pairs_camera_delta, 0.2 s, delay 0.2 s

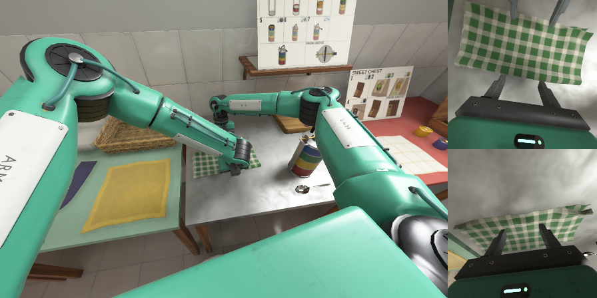R -2 -11 743, 8 90 43, 98 -16 14, 72. L 28 89 645, -8 37 92, 98 -15 15, 72. Base. Camera 575, 0 -68 -73

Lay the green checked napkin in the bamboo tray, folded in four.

R: position x=+0 y=+11 z=+15 rotation rx=-0.1 ry=+1.7 rz=+1.9 | L: position x=-7 y=+0 z=+24 rotation rx=-0.1 ry=+1.4 rz=+1.7 | base forward=+0 left=+0 turn_left=+0.0
